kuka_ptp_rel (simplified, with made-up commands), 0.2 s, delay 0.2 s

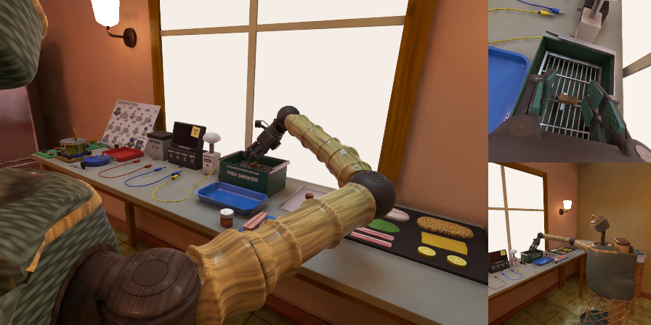R joints 97 50 97 78 114 69 -35, 926 -277 994, 31 57 -76, 88 -47 0, 54. Torso joints 465. Camera -241 -377 1335, 95 11 -31, 13 -99 3

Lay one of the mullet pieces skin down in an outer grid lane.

PTP_REL {A1 2.81, A2 4.32, A3 -2.01, A4 7.78, A5 -4.92, A6 -1.81, A7 11.99}
GRIP(48.7)
